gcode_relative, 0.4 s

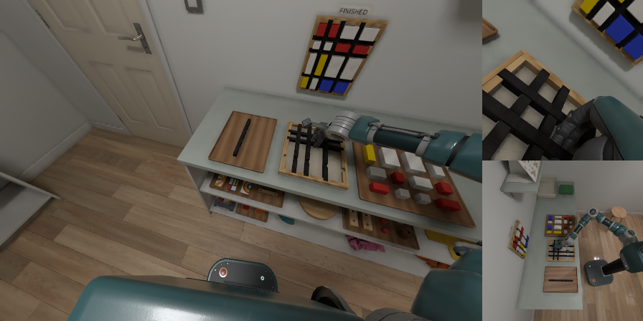R 626 -257 30, 1 -1 -100, 99 -15 1, 12, tips 15 34 124, 24 61 125, 6 60 126, -10 42 56, -22 42 51. Base. Camera 126 5 553, 58 7 -81, 12 -99 0

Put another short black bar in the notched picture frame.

G91 G1 X0.1 Y-0.1 Z3.3 A0.0 B0.0 C0.0 S16.8
M100 (thumb) -1.2 -9.8 2.4
M100 (index) 0.3 6.1 1.2
M100 (middle) 0.9 6.8 2.3
